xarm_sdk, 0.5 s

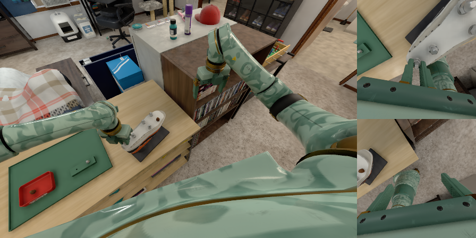R 441 -269 313, 0 0 -100, 0 -100 0, 110. L 393 138 173, 0 0 -100, -39 -92 0, 15. Base. Camera 91 -22 711, 53 -17 -83, -31 -95 0
right.set_servo_cartesian([440.7, -269.0, 313.4, -180.0, 0.0, 0.0])
right.set_gripper_position(850)
left.set_servo_cartesian([393.4, 138.0, 172.5, 179.9, 0.2, -22.7])
left.set_gripper_position(118)
base.move(0.0, 0.0, 0.0)

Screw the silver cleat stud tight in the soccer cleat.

right.set_servo_cartesian([440.6, -268.9, 313.7, -180.0, 0.0, 0.0])
left.set_servo_cartesian([392.9, 138.3, 172.3, 179.9, 0.1, -87.7])
left.set_gripper_position(2)
